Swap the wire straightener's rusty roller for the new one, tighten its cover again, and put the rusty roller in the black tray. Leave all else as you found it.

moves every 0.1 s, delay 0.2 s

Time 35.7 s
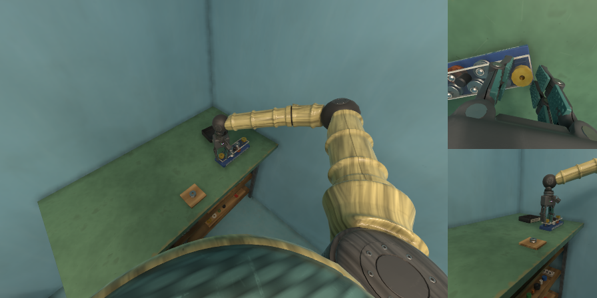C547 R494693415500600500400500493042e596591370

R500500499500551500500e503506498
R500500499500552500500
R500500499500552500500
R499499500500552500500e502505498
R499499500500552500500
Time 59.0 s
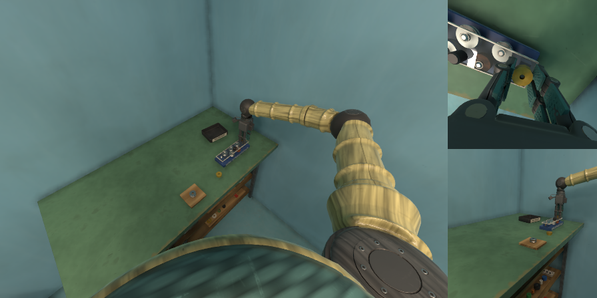C547 R531693450501600500546500589031e605597364

R497500500500447500500
R497500499501447500500e500501500
R497500499501447500500
R498500499500447500500
R498500499500447500500
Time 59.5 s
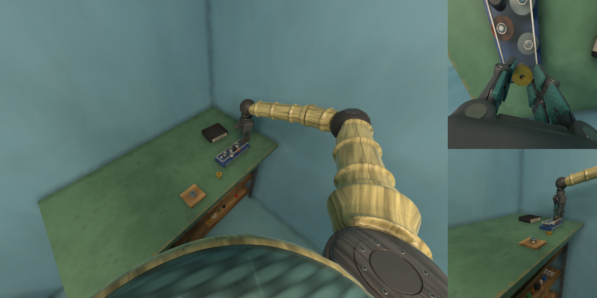C547 R531693450500600500452500587031e605597364

R498500499500448500500e501500499
R498500499500448500500
R498500499500448500500
R499500499500448500500
R499500499500463500500e501501499
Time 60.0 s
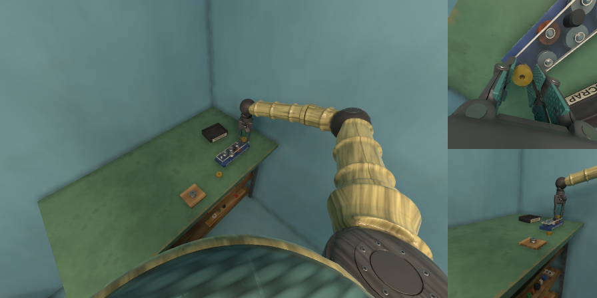C547 R530693450500600500400500508031e605596365

R499500499500484500500
hold
hold
R499500499500500500511
hold
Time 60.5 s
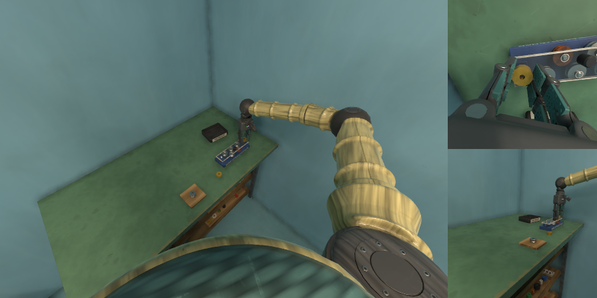C547 R530693450500600500406500466031e605596365

hold
hold
R500499500500507500500
R500499500500526500500
R499499499500544500500
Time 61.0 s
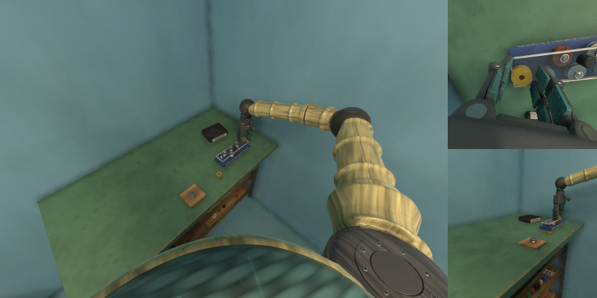C547 R530693450500600500406500467042e605596365

R499499499500551500500e502502498
R500499500500552500500
R500500500500552500500
R499500499500552500500
R499499499500552500500e502504498
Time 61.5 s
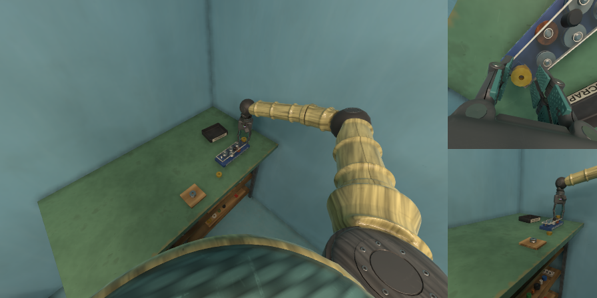C547 R530693450500600500412500548042e605596365

R500499500500552500500
R500500499500552500500
R499499500500551500500
R499499499500552500500e501502499
R500499499500552500500
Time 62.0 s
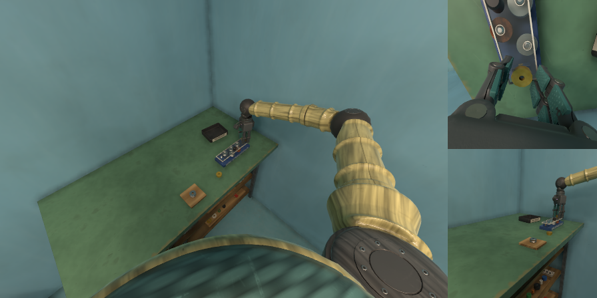C547 R530693450500600500490500600042e605597364

R500500499500552500500
R500499500500552500500e500503499
R499499500500552500500
R499500500500552500500
R499500499500552500500
